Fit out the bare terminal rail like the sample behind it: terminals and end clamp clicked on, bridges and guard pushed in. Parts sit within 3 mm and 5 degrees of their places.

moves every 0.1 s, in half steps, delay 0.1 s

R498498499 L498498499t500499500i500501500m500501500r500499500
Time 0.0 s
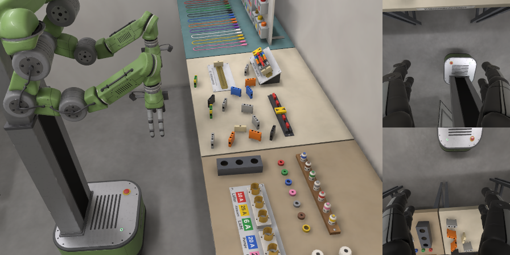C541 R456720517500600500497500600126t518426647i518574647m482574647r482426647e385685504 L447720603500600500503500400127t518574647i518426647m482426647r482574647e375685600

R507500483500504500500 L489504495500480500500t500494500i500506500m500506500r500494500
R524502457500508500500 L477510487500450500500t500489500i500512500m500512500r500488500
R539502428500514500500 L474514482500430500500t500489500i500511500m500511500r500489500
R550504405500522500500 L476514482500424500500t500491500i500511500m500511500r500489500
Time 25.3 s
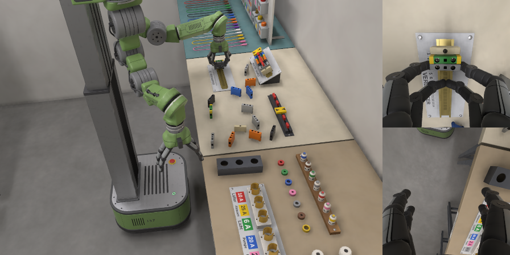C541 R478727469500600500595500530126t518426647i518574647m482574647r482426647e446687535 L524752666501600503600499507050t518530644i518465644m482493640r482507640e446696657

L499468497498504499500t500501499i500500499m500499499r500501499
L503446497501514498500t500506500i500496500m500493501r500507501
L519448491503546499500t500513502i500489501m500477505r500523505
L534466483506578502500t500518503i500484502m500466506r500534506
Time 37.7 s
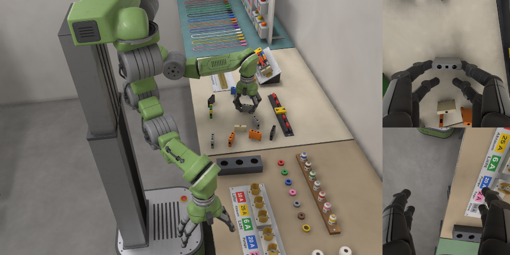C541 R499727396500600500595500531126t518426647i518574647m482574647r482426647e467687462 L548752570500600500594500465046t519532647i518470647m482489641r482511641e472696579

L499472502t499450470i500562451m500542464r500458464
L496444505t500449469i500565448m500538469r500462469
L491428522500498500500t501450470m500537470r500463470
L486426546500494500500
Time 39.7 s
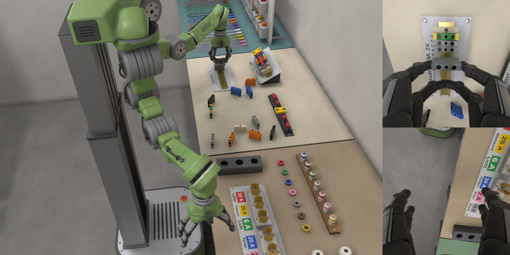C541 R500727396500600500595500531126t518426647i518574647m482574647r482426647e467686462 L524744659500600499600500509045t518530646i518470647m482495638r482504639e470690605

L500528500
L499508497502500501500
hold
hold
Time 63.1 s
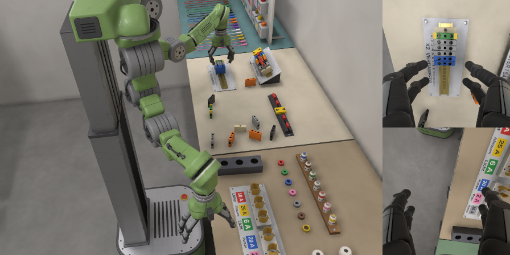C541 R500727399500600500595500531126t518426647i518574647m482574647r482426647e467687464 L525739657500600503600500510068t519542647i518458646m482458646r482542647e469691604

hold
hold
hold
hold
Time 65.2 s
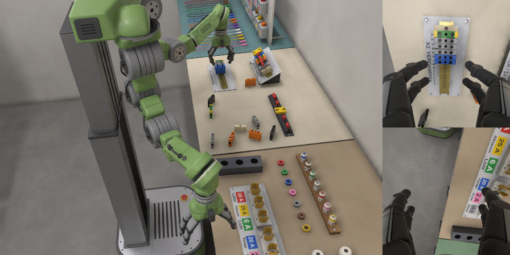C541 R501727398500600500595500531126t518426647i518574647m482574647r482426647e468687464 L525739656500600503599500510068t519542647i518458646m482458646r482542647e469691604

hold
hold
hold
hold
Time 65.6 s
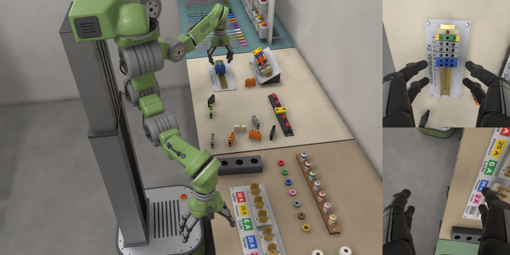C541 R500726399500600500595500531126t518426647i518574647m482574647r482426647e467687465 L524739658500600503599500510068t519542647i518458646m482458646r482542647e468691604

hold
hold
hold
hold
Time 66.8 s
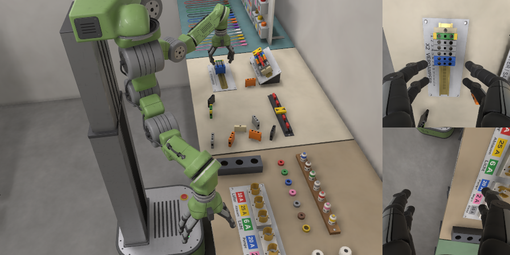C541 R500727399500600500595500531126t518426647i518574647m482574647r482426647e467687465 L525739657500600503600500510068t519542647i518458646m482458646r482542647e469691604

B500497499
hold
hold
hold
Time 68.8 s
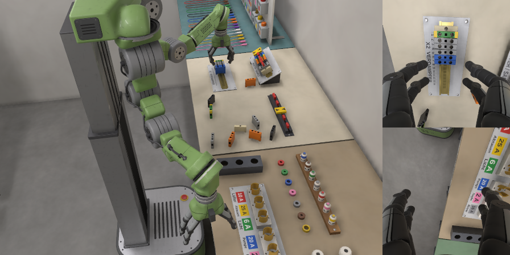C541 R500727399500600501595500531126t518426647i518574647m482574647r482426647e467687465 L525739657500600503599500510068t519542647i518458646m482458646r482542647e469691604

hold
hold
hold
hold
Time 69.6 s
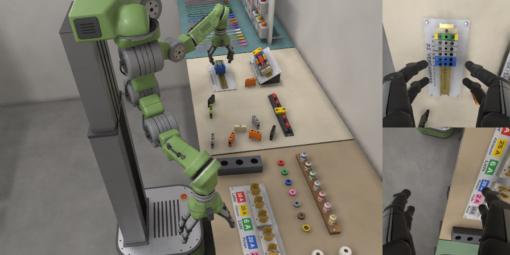C541 R500727399500600500595500531126t518426647i518574647m482574647r482426647e467687465 L524739657500600503599500510068t519542647i518458646m482458646r482542647e469691605

hold
hold
B501499500
B501497500
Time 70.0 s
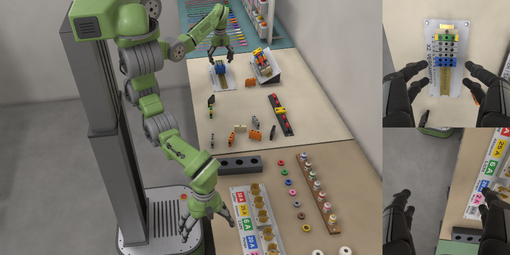C541 R500727399500600500595500531126t518426647i518574647m482574647r482426647e467687465 L524739657500600503599500510068t519542647i518458646m482458646r482542647e469691605

B501497499
hold
hold
hold
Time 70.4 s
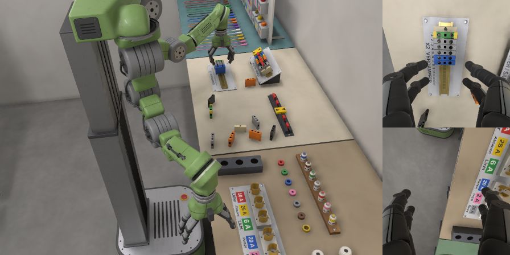C541 R500727398500600500595500531126t518426647i518574647m482574647r482426647e467687464 L525739656500600503600500510068t519542647i518458646m482458646r482542647e469691604

hold
hold
B502499500
hold
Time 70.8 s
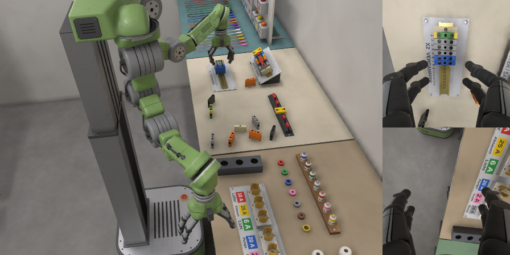C541 R500727399500600500595500531126t518426647i518574647m482574647r482426647e467687464 L525739657500600503600500510068t519542647i518458646m482458646r482542647e469691604

hold
hold
hold
hold
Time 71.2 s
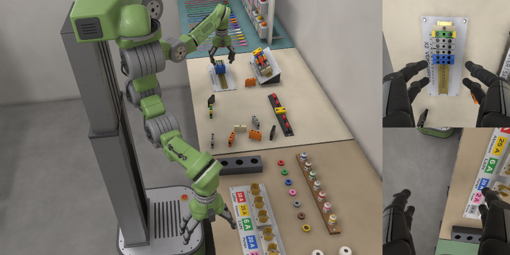C541 R501727398500600500595500531126t518426647i518574647m482574647r482426647e468687464 L526739656500600503600500510068t519542647i518458646m482458646r482542647e470691604

hold
hold
hold
hold
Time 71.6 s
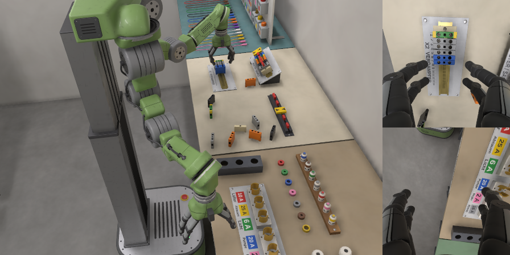C541 R500727398500600500595500531126t518426647i518574647m482574647r482426647e468687464 L526739656500600503600500510068t519542647i518458646m482458646r482542647e470691604

B499501501
B499502502
hold
hold
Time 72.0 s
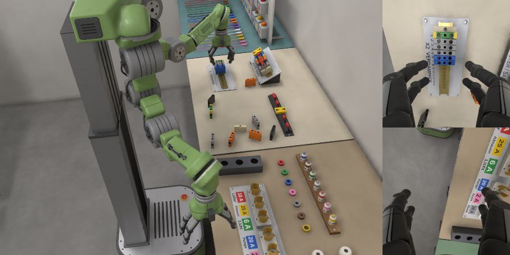C541 R501727399500600500595500531126t518426647i518574647m482574647r482426647e468687464 L525739657500600503599500510068t519542647i518458646m482458646r482542647e469691604

hold
hold
hold
hold
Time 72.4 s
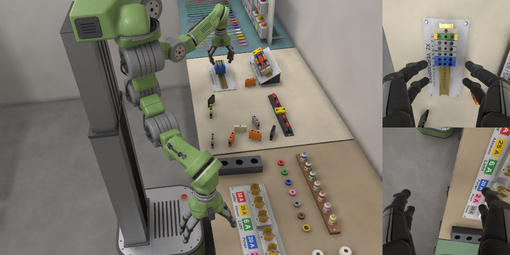C541 R501727399500600500595500531126t518426647i518574647m482574647r482426647e468687464 L525739657500600503599500510068t519542647i518458646m482458646r482542647e469691604

hold
hold
hold
hold
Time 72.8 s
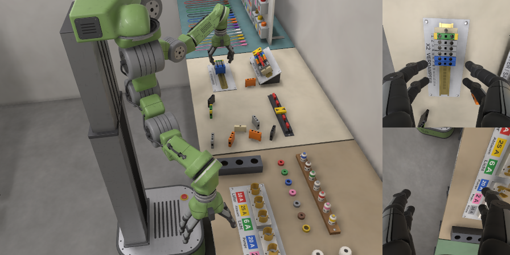C541 R501727399500600500595500531126t518426647i518574647m482574647r482426647e468687464 L525739657500600503599500510068t519542647i518458646m482458646r482542647e469691604

hold
B498499500
B497499499
hold
hold
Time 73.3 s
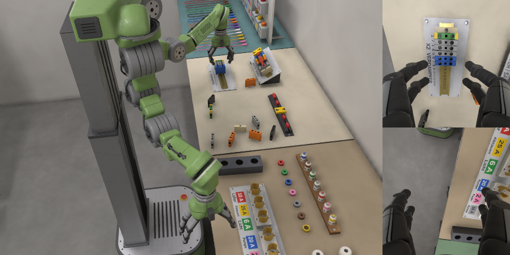C541 R500727399500600500595500531126t518426647i518574647m482574647r482426647e467687464 L524739657500600503599500510068t519542647i518458646m482458646r482542647e469691604

hold
hold
hold
hold
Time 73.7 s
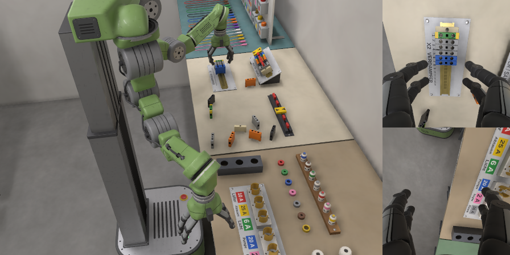C541 R500727399500600500595500531126t518426647i518574647m482574647r482426647e467687464 L524739657500600503599500510068t519542647i518458646m482458646r482542647e469691604

hold
hold
B500501500
B500502499
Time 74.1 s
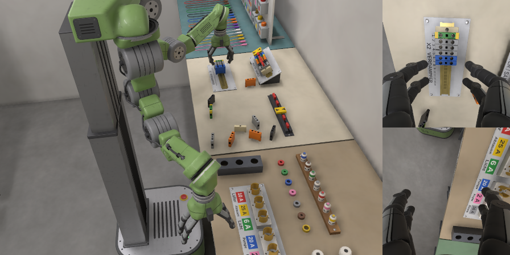C541 R500727398500600500595500531126t518426647i518574647m482574647r482426647e467687464 L524739656500600503599500510068t519542647i518458646m482458646r482542647e469691604

hold
hold
hold
hold
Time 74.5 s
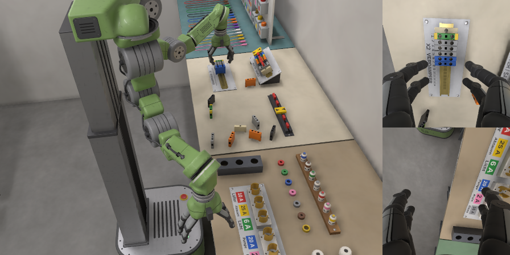C541 R499727399500600500595500531126t518426647i518574647m482574647r482426647e467687464 L525739657500600503600500510068t519542647i518458646m482458646r482542647e469691604

hold
B501498500
B502495499
hold
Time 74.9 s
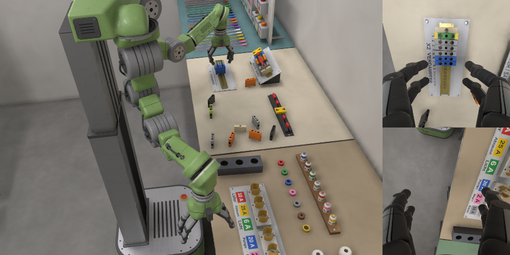C541 R500727399500600500595500531126t518426647i518574647m482574647r482426647e467687464 L525739657500600503600500510068t519542647i518458646m482458646r482542647e469691603

hold
hold
hold
hold
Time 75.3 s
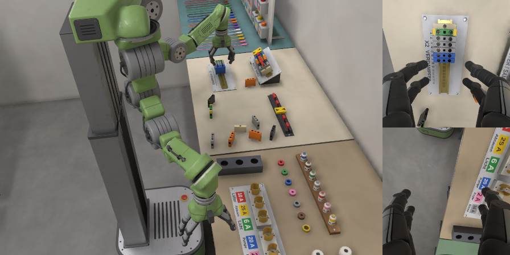C541 R500727397500600500595500530126t518426647i518574647m482574647r482426647e467687463 L525739655500600503600500510068t519542647i518458646m482458646r482542647e469691603

hold
hold
hold
hold
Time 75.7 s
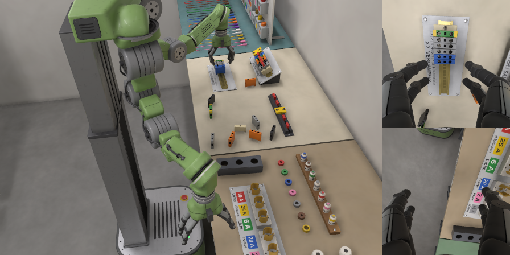C541 R500727398500600500595500530126t518426647i518574647m482574647r482426647e467687463 L525739656500600503600500510068t519542647i518458646m482458646r482542647e469691603

hold
hold
B501501501
B502502503
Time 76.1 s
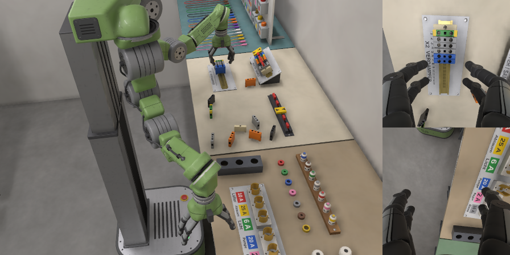C541 R500727398500600500595500531126t518426647i518574647m482574647r482426647e467687463 L525739656500600503600500510068t519542647i518458646m482458646r482542647e469691603

B503501503
hold
hold
hold
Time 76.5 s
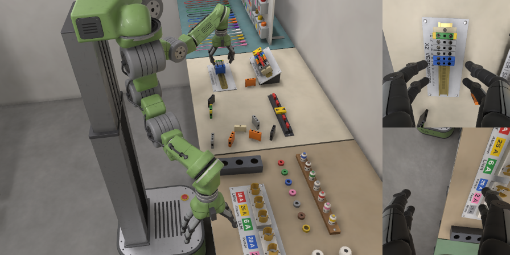C541 R502727399500600500595500531126t518426647i518574647m482574647r482426647e468687464 L526739657500600503599500510068t519542647i518458646m482458646r482542647e470691604

hold
hold
hold
hold
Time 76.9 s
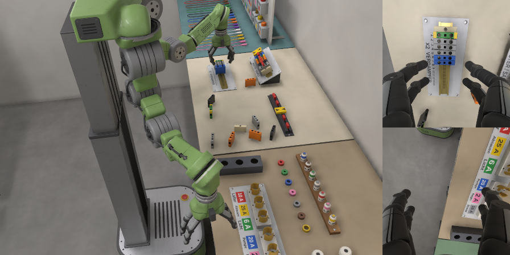C541 R501727398500600500595500531126t518426647i518574647m482574647r482426647e468687464 L525739657500600503599500510068t519542647i518458646m482458646r482542647e470691604

hold
B498502501
B496505502
hold
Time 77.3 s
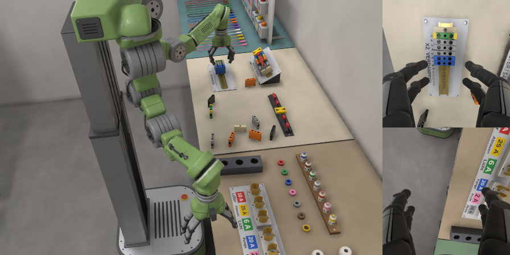C541 R501727399500600500595500531126t518426647i518574647m482574647r482426647e468687465 L525739657500600503599500511068t519542647i518458646m482458646r482542647e469691605

hold
hold
hold
hold
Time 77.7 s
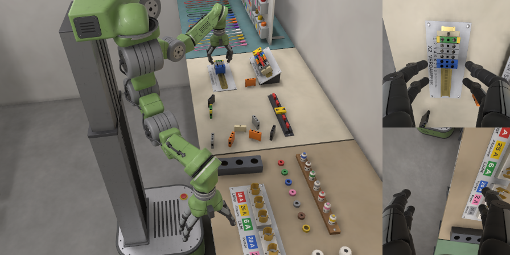C541 R501727400500600500595500531126t518426647i518574647m482574647r482426647e467687465 L524739658500600503599500511068t519542647i518458646m482458646r482542647e468691605

hold
hold
hold
hold
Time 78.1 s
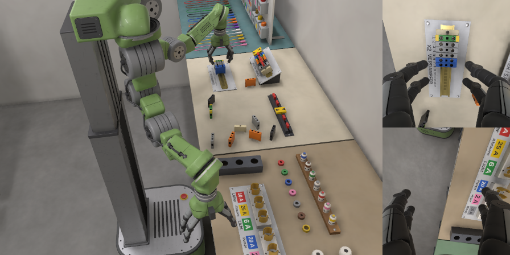C541 R501727400500600500595500531126t518426647i518574647m482574647r482426647e468687465 L524739658500600503599500511068t519542647i518458646m482458646r482542647e468691605

hold
hold
B501500499
B503499497
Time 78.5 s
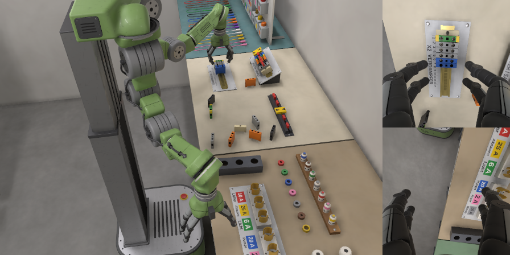C541 R501727400500600500595500531126t518426647i518574647m482574647r482426647e468687465 L524739658500600503599500511068t519542647i518458646m482458646r482542647e469691605

hold
hold
hold
hold
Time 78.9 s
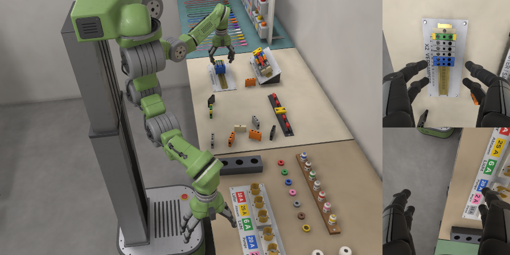C541 R501727399500600500595500531126t518426647i518574647m482574647r482426647e468687465 L525739657500600503599500510068t519542647i518458646m482458646r482542647e470691605

hold
hold
hold
hold
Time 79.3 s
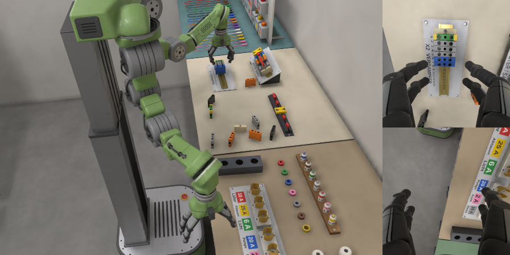C541 R501727399500600500595500531126t518426647i518574647m482574647r482426647e468687465 L525739657500600503599500510068t519542647i518458646m482458646r482542647e470691605

B500499499
B499498498
B498498498
hold
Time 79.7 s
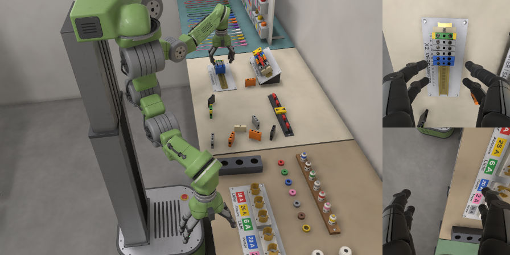C541 R500727398500600500595500530126t518426647i518574647m482574647r482426647e467687464 L525739656500600503600500510068t519542647i518458646m482458646r482542647e469691604

hold
hold
hold
hold
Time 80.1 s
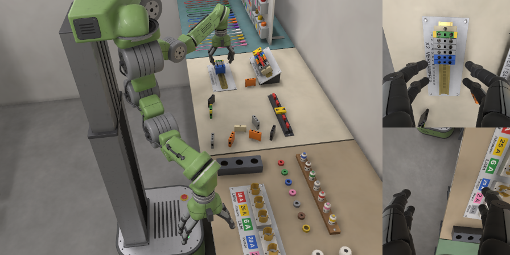C541 R500727398500600500595500530126t518426647i518574647m482574647r482426647e467687464 L525739656500600503600500510068t519542647i518458646m482458646r482542647e469691604

B501499499
B501499498
hold
hold
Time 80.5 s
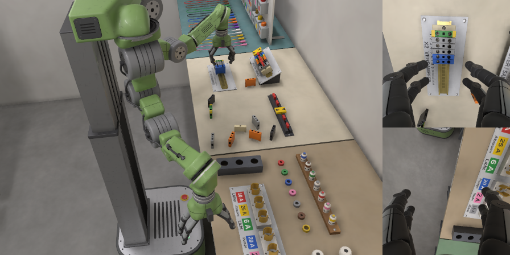C541 R500727398500600500595500530126t518426647i518574647m482574647r482426647e467687464 L526739656500600503600500509068t519542647i518458646m482458646r482542647e470691604

hold
hold
B500500501
B499500502
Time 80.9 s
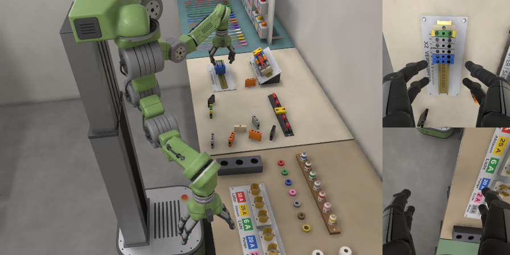C541 R500727398500600500595500530126t518426647i518574647m482574647r482426647e467687464 L526739656500600503600500509068t519542647i518458646m482458646r482542647e470691603

hold
hold
hold
hold
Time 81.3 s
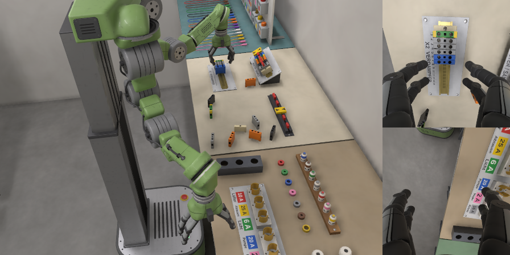C541 R500727398500600500595500530126t518426647i518574647m482574647r482426647e467687464 L525739656500600503600500510068t519542647i518458646m482458646r482542647e469691604

hold
B499500500
B498499500
hold
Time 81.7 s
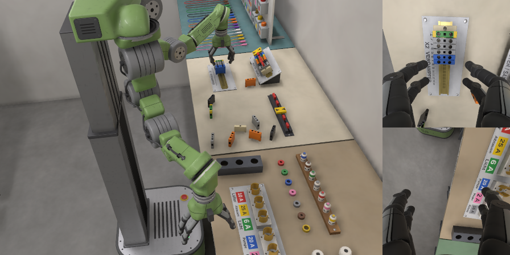C541 R500727398500600500595500530126t518426647i518574647m482574647r482426647e467687464 L525739656500600503600500510068t519542647i518458646m482458646r482542647e469691603

hold
hold
hold
hold
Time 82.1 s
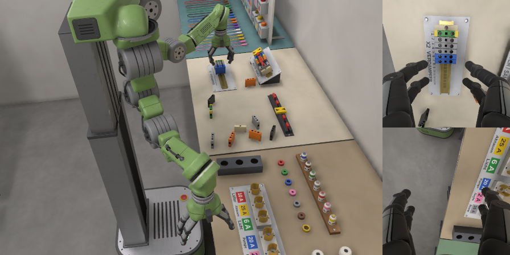C541 R499727398500600500595500530126t518426647i518574647m482574647r482426647e467687463 L525739656500600503600500510068t519542647i518458646m482458646r482542647e469691603

hold
hold
hold
B501500500
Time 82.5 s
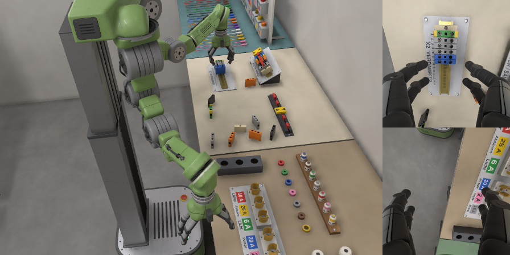C541 R499727398500600500595500530126t518426647i518574647m482574647r482426647e467687463 L525739656500600503600500510068t519542647i518458646m482458646r482542647e469691603

B503501500
B504502500
hold
hold
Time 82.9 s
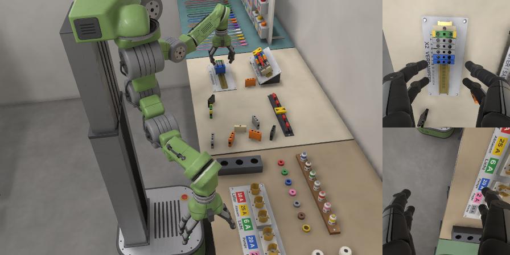C541 R501727399500600500595500530126t518426647i518574647m482574647r482426647e468687464 L526739656500600503600500510068t519542647i518458646m482458646r482542647e470691604

hold
hold
hold
hold
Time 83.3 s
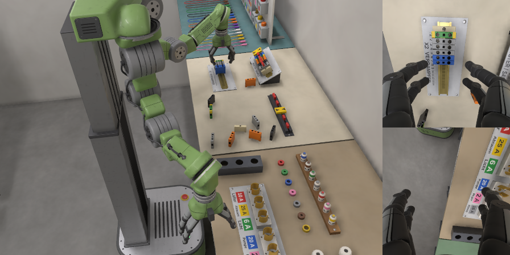C541 R500727398500600500595500530126t518426647i518574647m482574647r482426647e468687464 L526739656500600503600500510068t519542647i518458646m482458646r482542647e470691604

hold
hold
B499501500
B498502500
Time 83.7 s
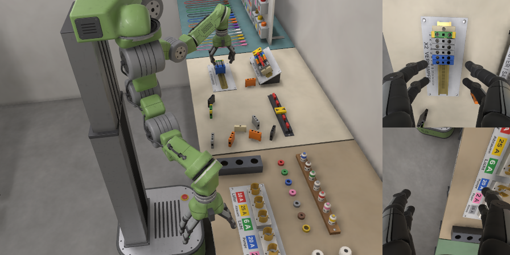C541 R500727399500600500595500531126t518426647i518574647m482574647r482426647e468687464 L526739656500600503600500510068t519542647i518458646m482458646r482542647e470691604

hold
hold
hold
hold
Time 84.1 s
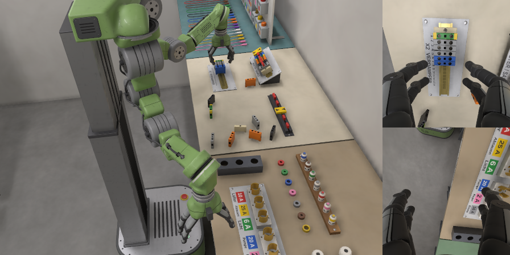C541 R500727399500600500595500530126t518426647i518574647m482574647r482426647e467687464 L525739657500600503600500510068t519542647i518458646m482458646r482542647e469691604

hold
hold
hold
hold
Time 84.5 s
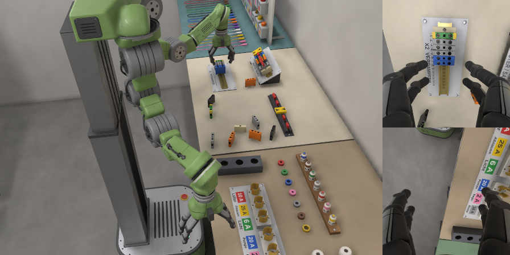C541 R500727399500600500595500530126t518426647i518574647m482574647r482426647e467687464 L525739657500600503600500510068t519542647i518458646m482458646r482542647e469691604

hold
B500500499
hold
hold
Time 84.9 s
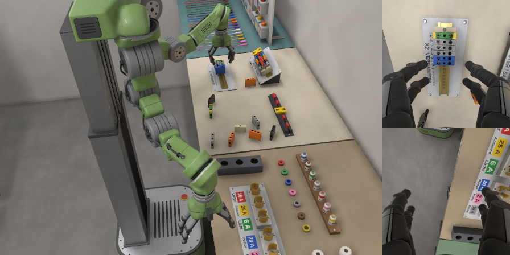C541 R500727399500600500595500530126t518426647i518574647m482574647r482426647e467687464 L526739657500600503600500510068t519542647i518458646m482458646r482542647e470691604

hold
hold
hold
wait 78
L501500469500498500500t499504500i500496500m500496500r500504500
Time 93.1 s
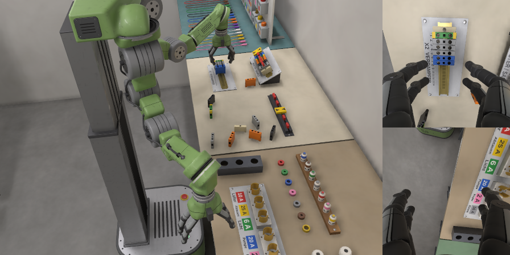C541 R500727399500600500595500530126t518426647i518574647m482574647r482426647e467687464 L526739656500600503600500510069t519542647i518458646m482458646r482542647e470691604

L505502435500494500500t499508500i500492500m500492500r500508500
L510502405500480500500t500507500
L514502385498464499500
L517504376498452499500
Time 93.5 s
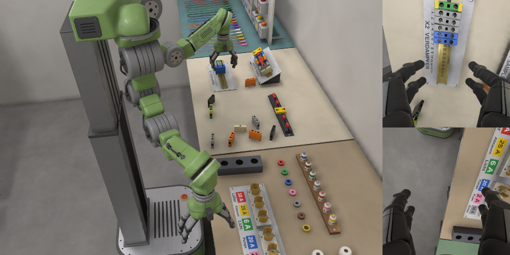C541 R500727399500600500595500530126t518426647i518574647m482574647r482426647e467687464 L528739638500600503597500524083t518550647i518451646m482451646r482549647e465694595

L519504376498442499500
L519504376496434499500
L519506378496430499500
L516504379496428499500
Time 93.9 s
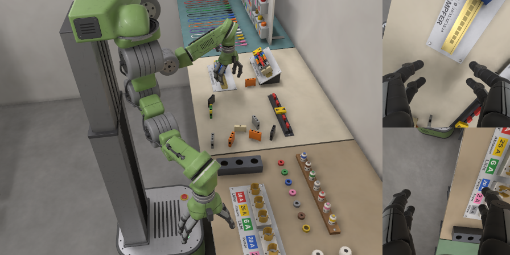C541 R500727399500600500595500530126t518426647i518574647m482574647r482426647e467687464 L533741607499600502570499571084t519550647i518450646m482451646r482549647e461698588

L507502381496428499500
L483502386496430499500e472510481
L455502394497434497500e448504484
L427502411497444497500e425500492
